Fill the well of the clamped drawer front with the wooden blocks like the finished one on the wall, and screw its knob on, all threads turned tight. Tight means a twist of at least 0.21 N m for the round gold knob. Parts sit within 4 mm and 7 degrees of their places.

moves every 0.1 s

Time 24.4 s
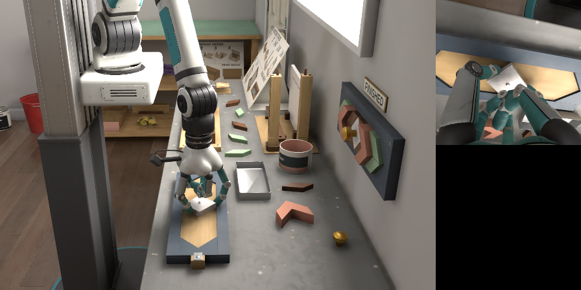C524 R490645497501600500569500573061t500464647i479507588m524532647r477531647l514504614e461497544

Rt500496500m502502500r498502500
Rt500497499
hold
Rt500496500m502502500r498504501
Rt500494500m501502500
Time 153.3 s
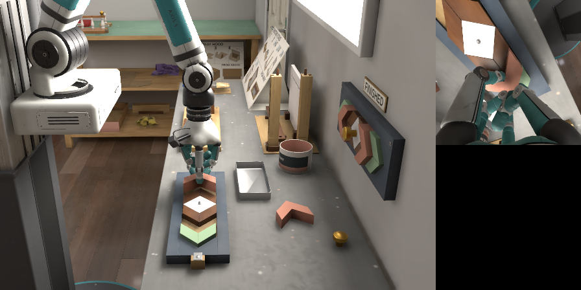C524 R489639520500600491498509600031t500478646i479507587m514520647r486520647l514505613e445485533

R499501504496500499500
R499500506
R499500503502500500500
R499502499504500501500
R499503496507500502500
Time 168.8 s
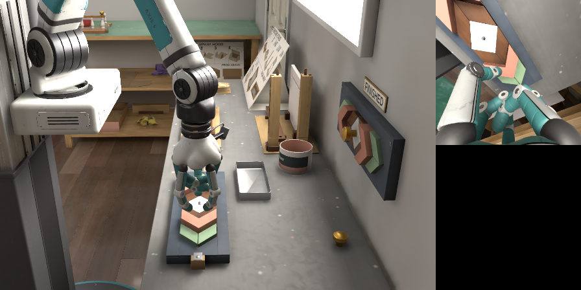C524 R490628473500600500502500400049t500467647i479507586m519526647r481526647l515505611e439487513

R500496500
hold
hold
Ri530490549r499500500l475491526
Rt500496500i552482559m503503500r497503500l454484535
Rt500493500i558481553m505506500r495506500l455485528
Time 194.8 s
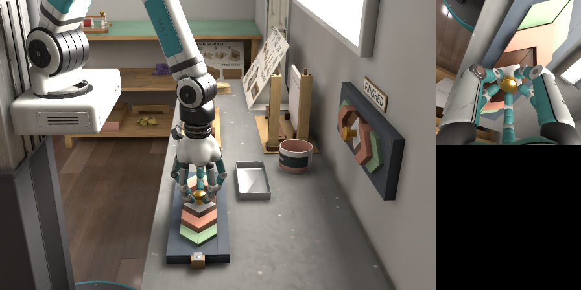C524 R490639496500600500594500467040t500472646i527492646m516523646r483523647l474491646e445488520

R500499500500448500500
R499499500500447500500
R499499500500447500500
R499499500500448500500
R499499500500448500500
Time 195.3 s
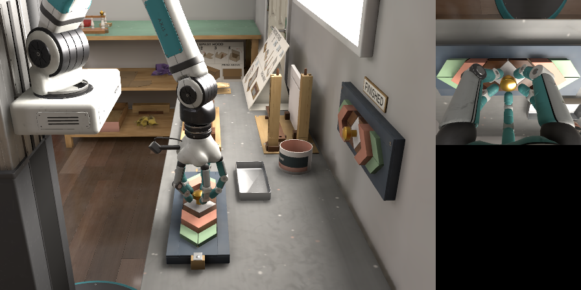C524 R490639496500600500574500567040t500472646i527492646m516523646r483523647l474491646e445488520

R499500500500448500500
R499500500500447500500
R499499500500447500500
R499499500500448500500
R499499500500448500500
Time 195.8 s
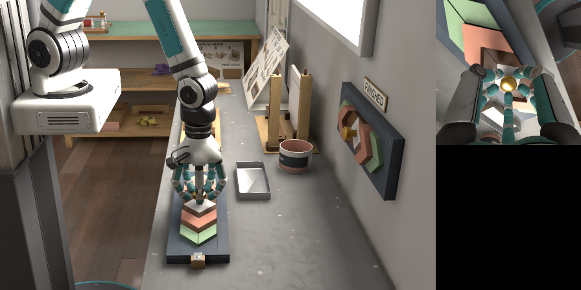C524 R490639496500600500485500599040t500472646i527492646m516523646r483523647l474491646e445488520

R499499500500448499500
R499499500500447499500
R499499499500457500500
R499499499500478500500
R499500500
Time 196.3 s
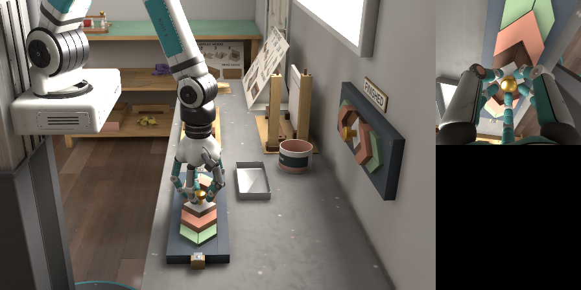C524 R490638496500600500420500560040t500472646i527492646m516523646r483523647l474491646e445488520

hold
hold
R499499500500502500500t500503500i498500500m499498500r502498500l502501500
R499499500500503500500t500504500i496501500m497497500r503496500l504501500
R499499500500505500500t500504500m497497500
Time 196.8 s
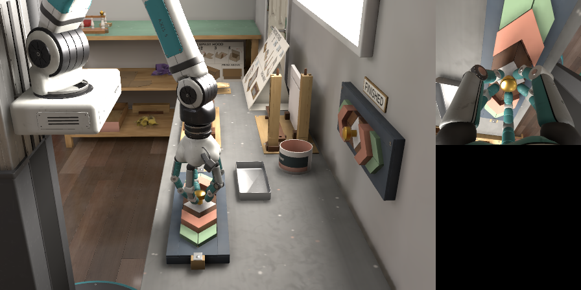C524 R490639496500600500422500562035t500475646i525492646m515521646r485521647l476492646e445488520

R499499500500508500500t500504500i496501500m497496500r503496500l504501500
R499499500500519500500t500504500i496501500m498496500r503496500l504502500
R499499500500532500500t500504500i496501500m498496500r503496500l504502500
R499499500500543500500t500499500i496501500m500499500r503495500l504502500
R499500500500549500500t500502499i497501499m497497498r502496498l503500499
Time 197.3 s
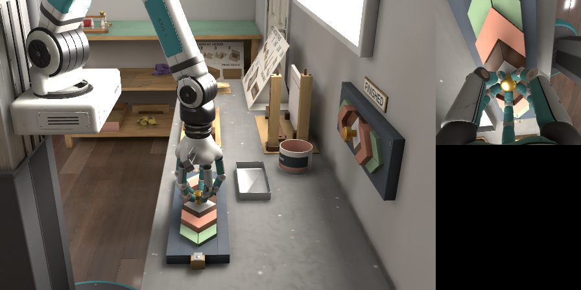C524 R490638496500600500465500594028t500477647i521493647m514518647r488518648l479494647e445488520

R499500499500552500500t500508496i491504495m493492495r506491494l509502495
R499500499500552500500t500513494i485506491m489487491r509486490l516504491
R499500500500552500500t500513493i483506490m488486490r510484489l517505490
R499499500500553500500
R499499500500553500500t500512494i484506491m489486491
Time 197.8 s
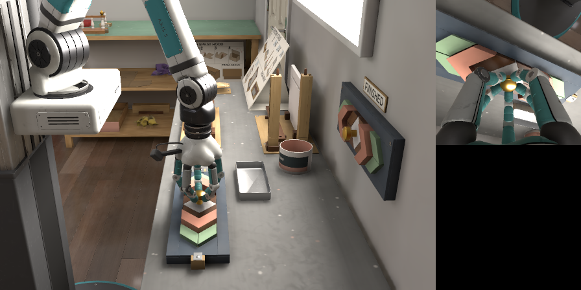C524 R490639496500600500550500587025t500479646i520493646m512516646r489517646l481494646e445488520

R499499500500553500500
R499499500500552500500
R499499500500552500500
R499499500500553500500
R499499500500553500500
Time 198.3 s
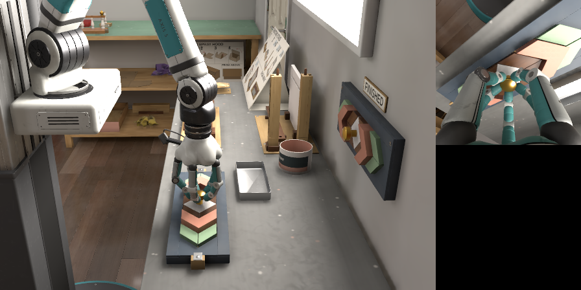C524 R490639496500600500600500497025t500479646i520493646m512516646r489517646l481494646e445488520

R499499500500552500500
R499499500500552500500
R499499500500553499500
R499499500500553499500
R499499500500553500500
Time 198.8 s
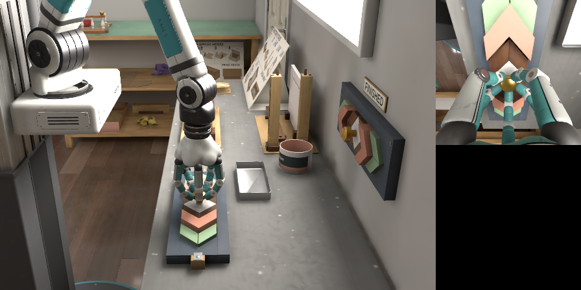C524 R490639496500600500553500415025t500479646i520493646m512516646r489517646l481494646e445488520

R499499500500552500500
R499499500500552500500
R499499500500553499500
R500499500500553499500
R500499500500552500500
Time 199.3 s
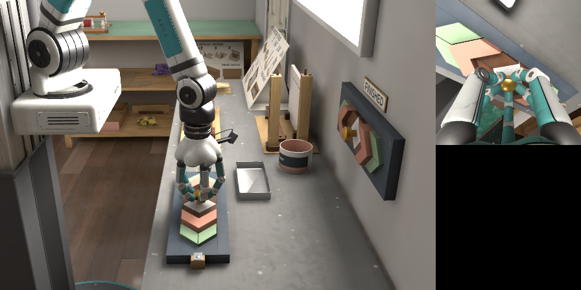C524 R490639496500600500468500405025t500479646i520493646m512516646r489517646l481494646e445488520

R500499500500552500500
R500499500500553500500
R499499500500553499500
R499499500500553499500
R500499500500552500500
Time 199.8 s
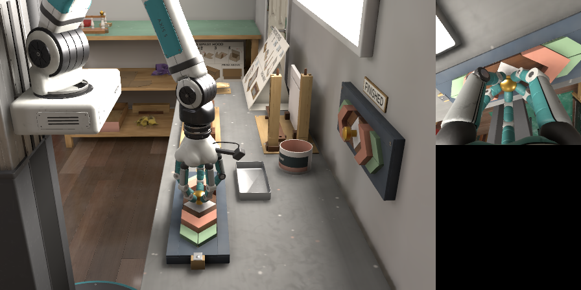C524 R490639496500600500401500484025t500479646i520493646m512516646r489517646l481494646e445488520

R500499500500552500500
R499499500500543500500
R499499500500523500500l517504491
hold
hold
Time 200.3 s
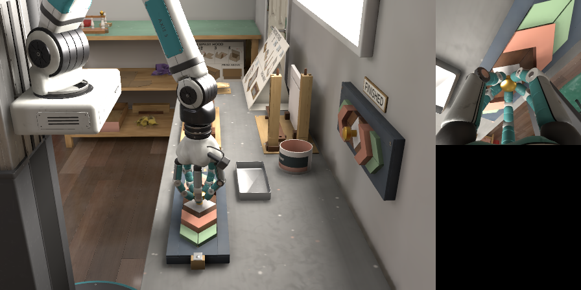C524 R490639496500600500405500532025t500479646i520493646m512516646r489517646l481494646e445488520

R499499500500498500500t500510495i487505493m492489493r508488492l514503493
R499499500500496500500t500504499i495502498m497496498r503495498l505501498
R499499500500495500500t500499500i500499500m501500500r500501500l500501500
R499500500500492500500i501499500m501500500l499500500
R499500500500480500500m501500500r500501500
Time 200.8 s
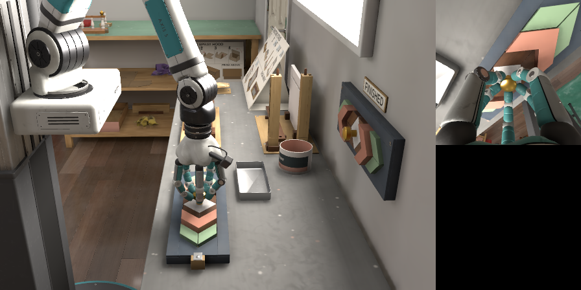C524 R490639496500600500402500521029t500478646i522493646m513518647r487518647l479493647e445488520

R499500500500468500500t500499499i501500499m501500499l499500499
R499500500500458499500t500497499i502499499m502502499r499502499l498500499
R499499500500451500500t500495500i505498500m503504500r497505499l495499500
R499499499500448500500
R500499500500447500500i503499501
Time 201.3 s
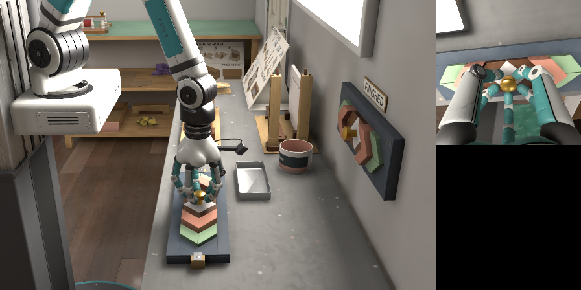C524 R490639496500600500420500440038t500473646i526491646m516522646r485522646l475492646e445488520

R499499500500447500500
R499499500500448500500
R499500500500448500500
R499500500500448500500
R499499500500447500500r500499500
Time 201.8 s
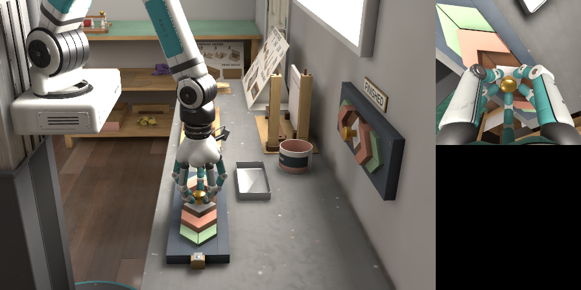C524 R490639496500600500505500400040t500472646i527491647m516522646r484523646l474492646e445488520

R499499499500447500500
R499499499500448500500
R499499500500448500500
R499499500500448500500
R499499500500448500500
